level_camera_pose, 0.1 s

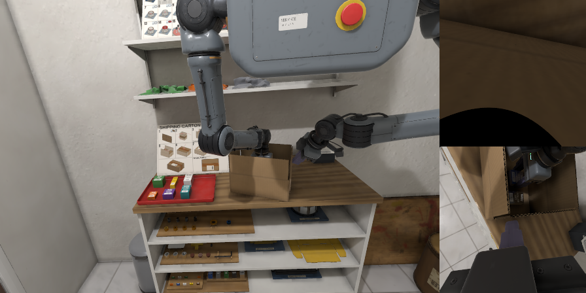R 281 353 757, -26 78 56, 26 -50 82, 0. L 173 503 920, -1 100 -1, 92 0 -40, 47. Base. Camera 545, -2 34 94, 100 7 0
R570588439474578556526450582000 L543626480499600499592500460047 B500500500

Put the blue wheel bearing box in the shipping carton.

R570588439473578556526450582000 L543631480499600500592501460062
